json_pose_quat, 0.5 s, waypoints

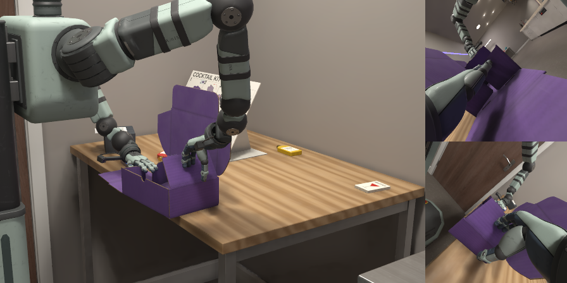R 351 -154 885, -2 21 -98, -6 98 21, 65, tips 12 0 104, 18 77 105, 4 78 105, -10 79 102. L 336 129 765, -7 -55 -83, 2 84 -55, 25, tips 46 -87 62, 22 -120 81, 4 -129 86, -10 -124 79. Base. Camera -357 -1296 1307, 54 81 -25, 83 -55 1
{"right": {"position": [0.351, -0.154, 0.885], "rotation": [0.005, 0.029, -0.994, -0.104], "gripper": 0.065, "thumb": [0.012, 0.000, 0.104], "index": [0.018, 0.077, 0.105], "middle": [0.004, 0.078, 0.105], "ring": [-0.010, 0.079, 0.102]}, "left": {"position": [0.336, 0.129, 0.765], "rotation": [0.031, -0.017, -0.958, 0.286], "gripper": 0.025, "thumb": [0.046, -0.087, 0.062], "index": [0.022, -0.120, 0.081], "middle": [0.004, -0.129, 0.086], "ring": [-0.010, -0.124, 0.079]}, "base": [0.000, 0.000, 0.000]}

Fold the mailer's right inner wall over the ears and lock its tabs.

{"right": {"position": [0.354, -0.131, 0.871], "rotation": [0.006, 0.029, -0.994, -0.104], "gripper": 0.068, "thumb": [0.013, 0.000, 0.104], "index": [0.017, 0.081, 0.105], "middle": [0.002, 0.081, 0.106], "ring": [-0.011, 0.079, 0.102]}, "left": {"position": [0.337, 0.132, 0.758], "rotation": [0.037, -0.008, -0.960, 0.278], "gripper": 0.023, "thumb": [0.046, -0.087, 0.063], "index": [0.025, -0.118, 0.084], "middle": [0.004, -0.129, 0.085], "ring": [-0.022, -0.113, 0.090]}}
